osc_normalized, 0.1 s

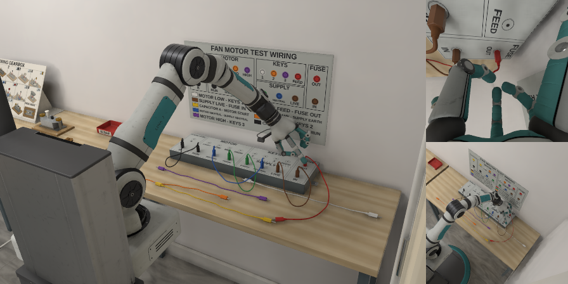R 730 -248 117, 24 -61 -75, 64 -48 60, 17, tips 0 -17 133, 120 -43 120, 10 13 132, -10 13 132, -113 -37 129. Base. Camera -490 -625 814, 75 47 -46, 50 -86 -5

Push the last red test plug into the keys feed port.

[-0.020, 0.008, 0.024, 0.080, 0.040, 0.024, 0.78, 0.000, 0.000, 0.000, -0.046, 0.030, 0.054, 0.000, 0.000, 0.000, 0.000, 0.000, 0.000, 0.000, 0.000, 0.000, 0.000, 0.000, 0.000]
